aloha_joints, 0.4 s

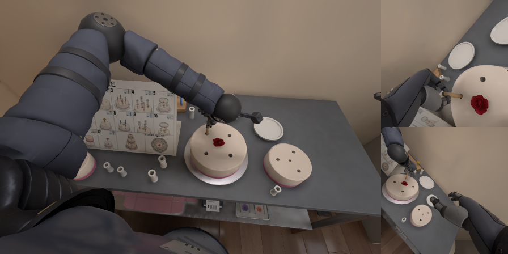R joints 121 75 -96 120 102 -71 13, 449 -261 412, -1 -1 -100, 82 58 -1, 49, tips 73 70 98, 26 133 107, 5 135 117, -16 82 121, -29 57 99. L joints 96 26 -118 110 53 -88 107, 512 141 158, -7 23 -97, -94 -33 -1, 1, tips 15 -35 124, 16 -56 126, 6 -45 63, -10 -43 56, -22 -42 51. Torso joints 691. Base. Head 25 53. Camera 117 31 665, 55 26 -80, 42 -91 0
[1.675, 0.449, -2.056, 1.925, 0.926, -1.535, 1.875, 0.01, 0.015, -0.035, 0.124, 0.016, -0.056, 0.126, 0.006, -0.045, 0.063, -0.010, -0.043, 0.056, -0.022, -0.042, 0.051, 2.107, 1.305, -1.670, 2.097, 1.773, -1.235, 0.220, 0.51, 0.073, 0.070, 0.098, 0.026, 0.133, 0.107, 0.005, 0.135, 0.117, -0.016, 0.082, 0.121, -0.029, 0.057, 0.099, 0.691, 0.000, 0.000, 0.000, 0.437, 0.923]

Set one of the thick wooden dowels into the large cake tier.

[1.673, 0.449, -2.057, 1.923, 0.925, -1.533, 1.874, 0.00, 0.017, -0.047, 0.120, 0.018, -0.044, 0.121, 0.006, -0.045, 0.063, -0.010, -0.043, 0.056, -0.021, -0.041, 0.052, 2.106, 1.304, -1.671, 2.095, 1.773, -1.234, 0.219, 0.31, 0.056, 0.104, 0.074, 0.026, 0.143, 0.097, 0.004, 0.154, 0.102, -0.017, 0.145, 0.098, -0.040, 0.122, 0.086, 0.691, 0.000, 0.000, 0.000, 0.437, 0.923]
